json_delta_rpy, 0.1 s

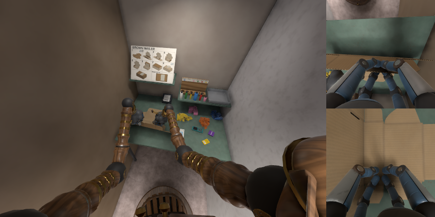R 773 -44 24, 16 38 -91, 38 -88 -30, 17, tips 0 -20 179, 20 0 179, 0 17 178, -17 0 178. L 705 122 166, 12 -10 -99, -40 91 -14, 1, tips 0 11 177, 11 2 177, -1 -10 178, -11 -1 178. Base. Head -8 47. Camera 113 -10 972, 67 -10 -74, -14 -99 0

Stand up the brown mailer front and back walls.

{"right": {"grip": 0.16}, "left": {"position": {"x": -14.5, "y": 5.6, "z": -11.8}, "rotation": {"roll": -0.9, "pitch": -2.7, "yaw": 0.2}, "grip": 0.00}}
